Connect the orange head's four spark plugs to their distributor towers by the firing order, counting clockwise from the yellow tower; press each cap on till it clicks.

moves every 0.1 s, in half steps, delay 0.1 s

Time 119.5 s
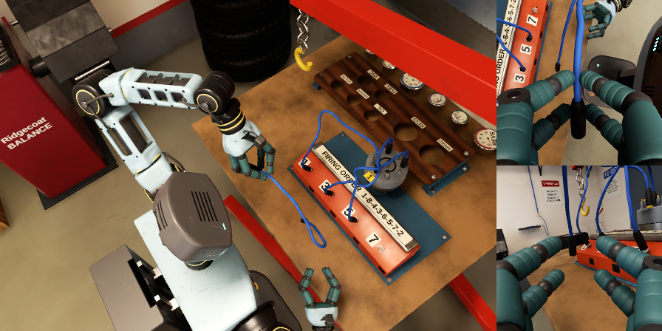C560 R513772321498471596599515507030t518477631i519523631m481523631r481477631e534731221 L482694359533589468431500428003t518507632i519488632m481486631r481511631e392661398

R495498514 L506496491
hold
hold
hold
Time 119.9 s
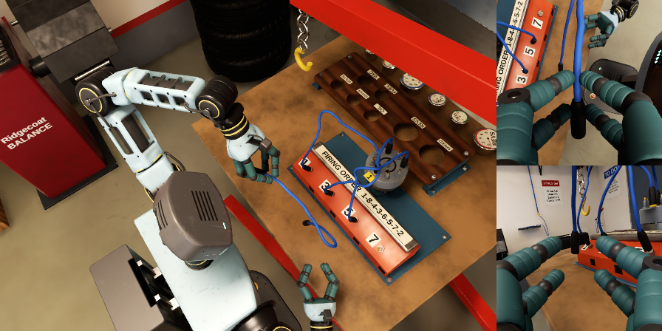C560 R512772323498471596599515507030t518477631i519523631m481523631r481477631e535733222 L484693357535588470434500425003t518507632i519488632m481486631r481511631e394660398

hold
hold
hold
hold
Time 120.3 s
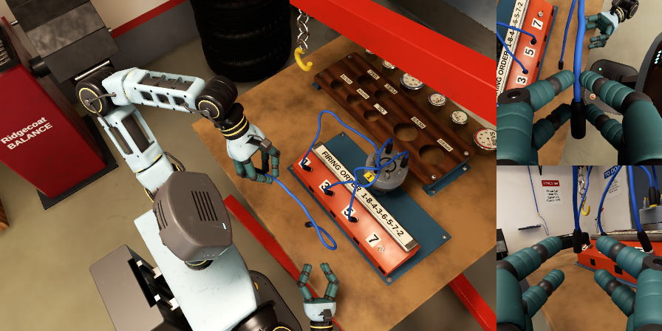C560 R512772323498471596599515507030t518477631i519523631m481523631r481477631e535733222 L484693357535588469434500425003t518507632i519488632m481486631r481511631e394660398

hold
hold
hold
hold
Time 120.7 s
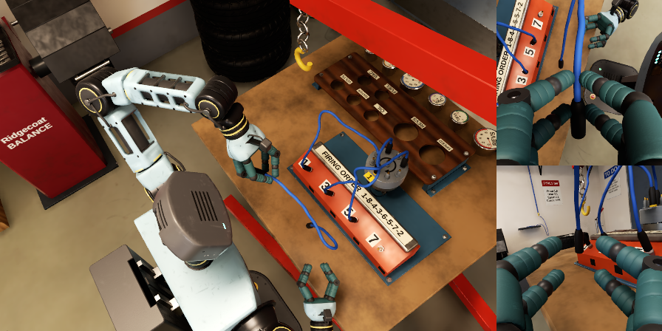C560 R512772323498471596599515507030t518477631i519523631m481523631r481477631e535733222 L484693357536588469434500425003t518507632i519488632m481486631r481511631e394660398

hold
hold
hold
hold
